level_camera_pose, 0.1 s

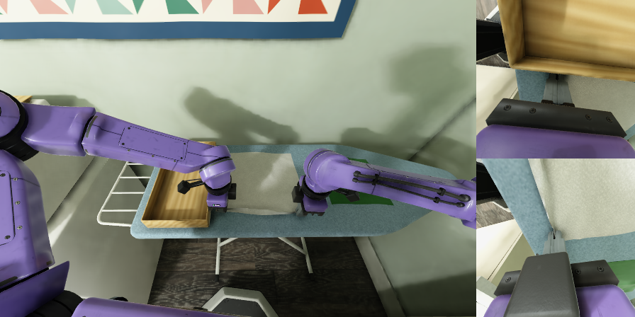R 194 510 242, 0 100 0, 5 0 100, 2. L -51 510 255, 0 100 0, 5 0 100, 3. Base. Camera 1403, 0 74 67, 100 0 0
R548628311500600500505500600002 L487628314500600500505500600003 B500500500

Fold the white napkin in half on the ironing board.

R548625312500600500505500600000 L487625315500600500505500600006
